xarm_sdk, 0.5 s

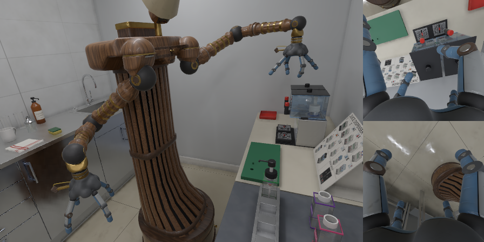R 2 -616 57, 0 0 -100, 0 100 0, 195, tips 0 -110 179, 109 0 179, 0 109 179, -109 0 179. L 695 459 466, 1 1 -100, -56 83 0, 100, tips 0 59 179, 146 0 157, 0 -60 179, -146 0 157. Base. Camera 726 -983 695, -49 80 -36, 87 49 -9
right.set_servo_cartesian([2.1, -616.1, 56.7, 179.9, -0.1, 180.0])
right.set_gripper_position(850)
right.move_thumb(0.0, -109.6, 178.9)
right.move_index(109.4, 0.0, 179.0)
right.move_middle(0.0, 109.4, 179.0)
right.move_ring(-109.4, 0.0, 179.0)
left.set_servo_cartesian([695.2, 459.5, 466.2, 179.8, 0.8, -146.0])
left.set_gripper_position(434)
left.move_thumb(0.0, 59.5, 178.7)
left.move_index(146.1, 0.1, 157.4)
left.move_middle(-0.2, -59.9, 178.6)
left.move_ring(-146.2, 0.0, 157.3)
base.move(0.0, 0.0, 0.0)

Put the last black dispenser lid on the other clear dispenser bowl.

right.set_servo_cartesian([2.7, -615.7, 57.2, 179.9, -0.2, 180.0])
left.set_servo_cartesian([624.3, 454.9, 474.2, 179.8, -0.1, -146.1])
left.move_thumb(0.0, 59.6, 178.7)
left.move_index(146.3, 0.1, 157.7)
left.move_middle(-0.2, -60.1, 178.5)
left.move_ring(-146.1, 0.0, 157.4)
base.move(0.1, -0.1, 0.0)
